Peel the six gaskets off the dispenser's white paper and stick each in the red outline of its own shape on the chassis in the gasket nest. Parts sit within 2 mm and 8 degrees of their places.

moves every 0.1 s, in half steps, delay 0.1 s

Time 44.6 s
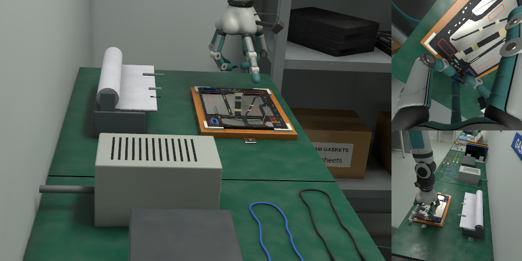C522 R532606611500600500400500500025t500482630i612464630m514515631r485517632l390464630e558444613

R547538499
R523528499
R510516501
R506508502
R504504501500502500500
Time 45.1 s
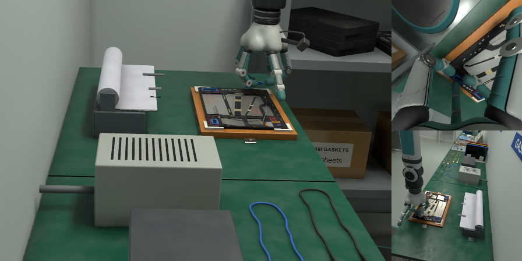C522 R543614610500600500400500501025t500482630i612464630m514515631r485517632l390464630e555450611

hold
R502498501500500500500
hold
R501498503
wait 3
R500506500500506500500
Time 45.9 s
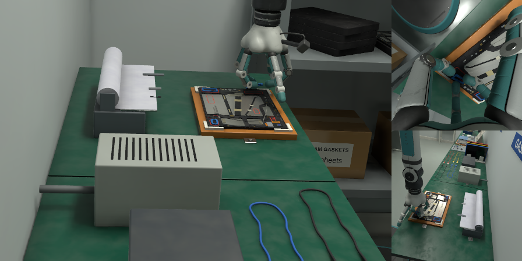C522 R544615610500600500400500502025t500482630i612464630m514515631r485517632l390464630e555451611

R498512499500510500500
R500514500500508500500
R502512501
R502508501
R501506503
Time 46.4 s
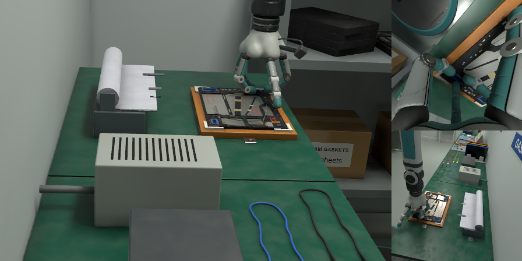C522 R543618610500600500400500507024t500482630i612464630m513515631r485517632l390464630e553453611

hold
hold
R504500501
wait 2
Rm499500500r501500500
Rm500499500r500499500l500501500
Rt500499500m500501500r500501500l500501500
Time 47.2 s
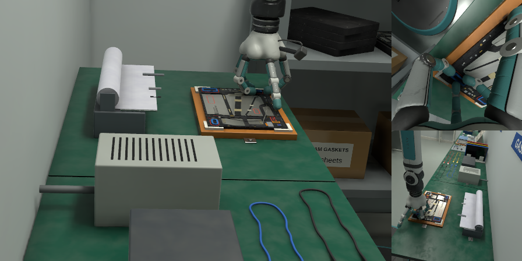C522 R543618610500600500400500507024t500482630i612464630m513514631r486516631l390464630e553454611

Rm501501500r499501500l500499500
Rt500498500m501502500r499502500l500499500
Rt500498500
Rt500496500m502503500r497503500
Rt500497500m502503500r497504501
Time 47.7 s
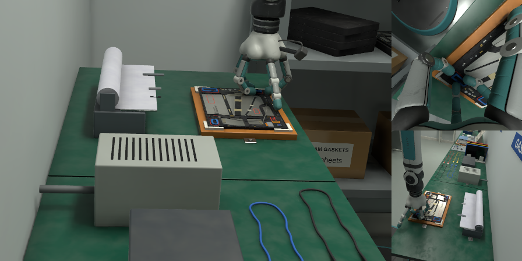C522 R543618610500600500400500507027t500480630i612464630m514516630r486518631l390464630e553454611

Rr497504501
Rr497503501
hold
hold
hold
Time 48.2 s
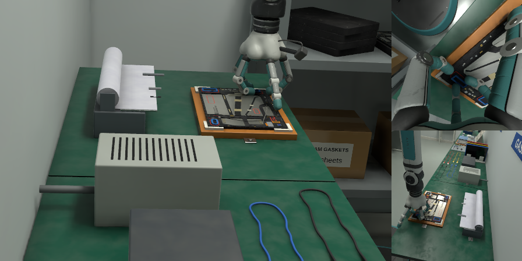C522 R543618610500600500400500507033t500477630i612464630m516518630r483521631l390464630e553454611

Rr499501502
R501494503
R501488503
R497476501
R494460500
R478446497500498500500r501500500
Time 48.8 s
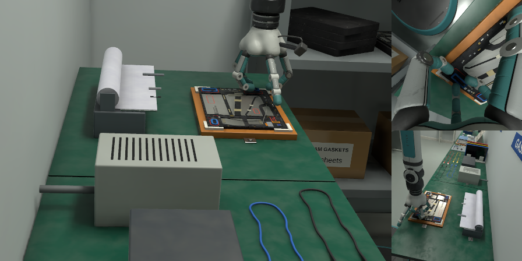C522 R543615610500600500400500507034t500477630i612464630m516518630r482521632l390464630e554452611

R452436492500496500500
R422444488500492500500r501499499
R396466484500490500500
R380484481500490500500
R377490482500488500500
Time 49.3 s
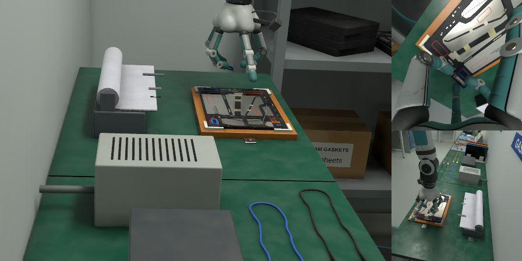C522 R523603606500600500400500501034t500477630i612464630m516518630r483521632l390464630e559444610

R385494484500490500500
R395496486499492502500
R411498489499494502500
R429500493
R446502497
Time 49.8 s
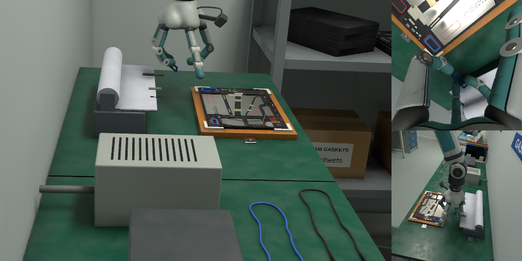C522 R495602602501600500400501493034t500477630i612464630m516518630r483521632l390464630e553454609

R465500499
R481500500499498502500t500499501m500501501l499500500
R492498499
R497498501
hold
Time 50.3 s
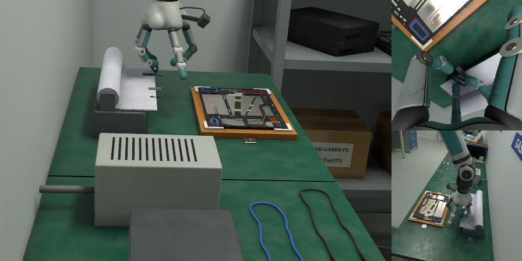C522 R487603602500600500400500492034t500476631i612464630m516519631r483521632l389464630e551460609

hold
hold
hold
hold
hold
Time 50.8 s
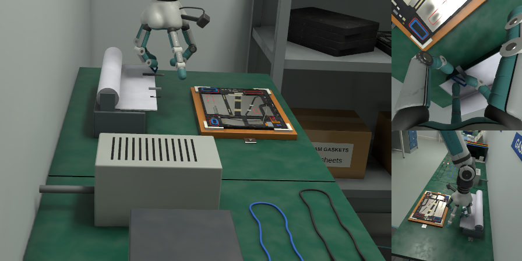C522 R487603602500600500400500492034t500476631i612464630m516519631r483521632l389464630e551460609

R497498508
R493498515
R492500518
R490502518
R491504514
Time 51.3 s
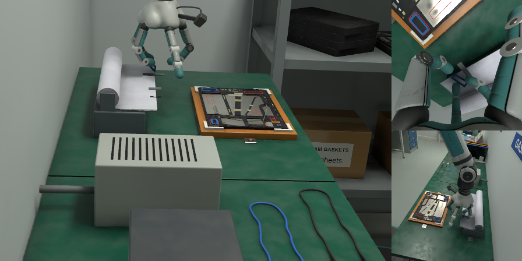C522 R485603604500600500400500492034t500476631i612464630m516519631r483521632l389464630e550461610

R490504511
R493506508
R493508508
R494506506
R498504506
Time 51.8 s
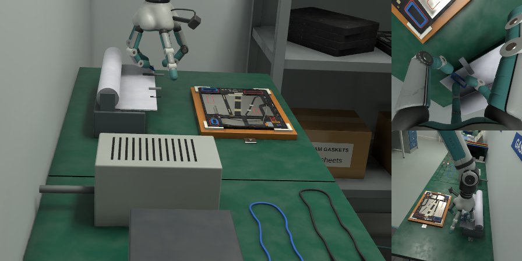C522 R482605606500600500400500492034t500476631i612464630m516519631r483521632l389464630e549464612

hold
hold
R502498501
hold
hold
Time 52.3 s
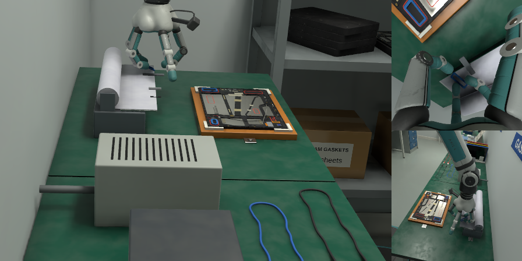C522 R482606607500600500400500492034t500476631i612464630m516519631r483521632l389464630e549465612

hold
R499500504492500499500
R497500508485500499500
R496500511484500499500
R497500509484500499500r501499500
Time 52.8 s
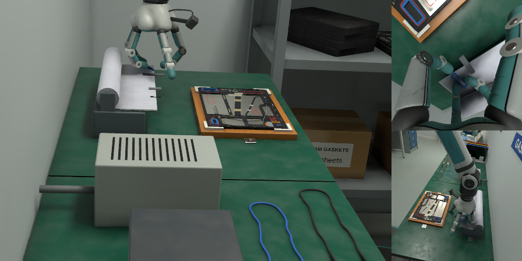C522 R481606607500600494400500492034t500476631i612464630m516519631r483521632l389464630e549466614

R497502508484500499500
R497502508485500499500
R497504508485500499500
R497502508487500500500
R500500506492500499500
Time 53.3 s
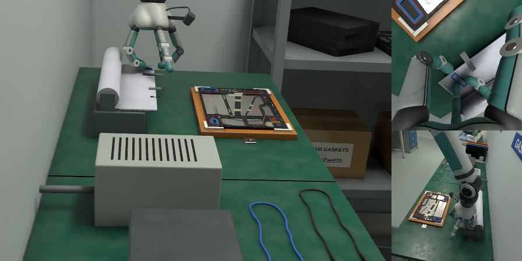C522 R480607609502598480400500492034t500476631i612464630m516519631r484520632l389464630e548469620

R503498503
hold
R502498501r500501500
hold
hold
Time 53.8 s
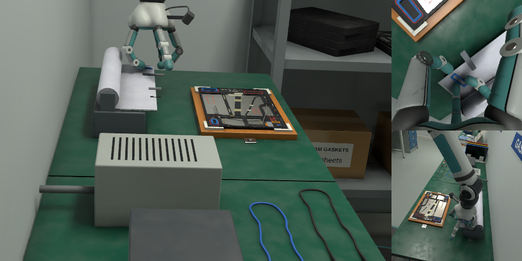C522 R480607609502597478400500492034t500476631i612464630m516519631r484520632l389464630e548470621

hold
hold
R501496503508500501500
R501494503516500501500
R502492501520500503500
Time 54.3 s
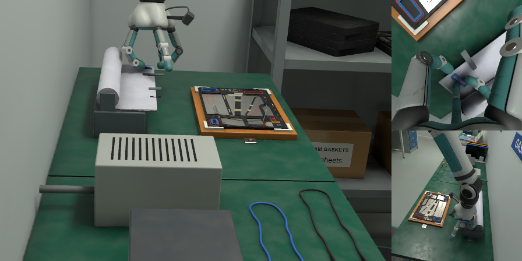C522 R480607609502598482400500492034t500476631i612464630m516519631r484521632l389464630e548470620

R502492501522500503500
R500492500520500503500
R502492501518500502500
hold
R501498503504500499500r500499500
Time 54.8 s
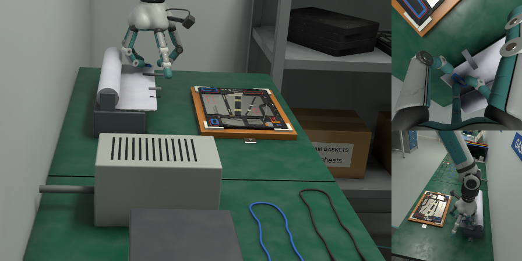C522 R480606610500600499400500492034t500476631i612464630m516519631r484521632l389464630e548467614

R501498503
R502498501
hold
hold
hold
R501488503
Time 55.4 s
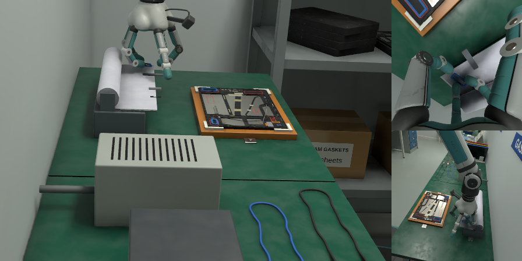C522 R480606610500600500400500492034t500476631i612464630m516519631r484520632l389464630e548467613

R501478503
R501474504r499501501
R499474504
R499480502
R501488503
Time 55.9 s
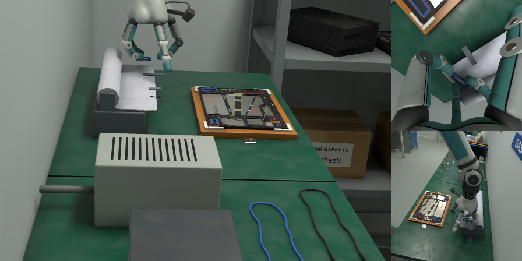C522 R479601610500600500400500492034t500476631i612464630m516519631r483520632l389464630e549464614

R501494503
Rr500500499
hold
hold
hold
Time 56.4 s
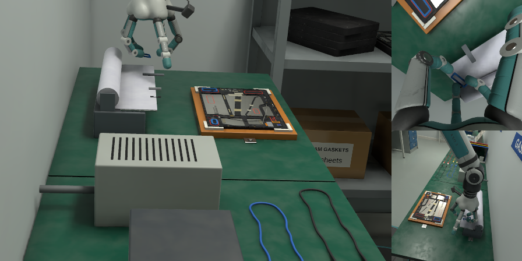C522 R479600610500600500400500492034t500476631i612464630m516519631r483521632l389464630e550463614

Rr501500500
Rr507495502
Rr508496502
Rr508496502
Rr506495501
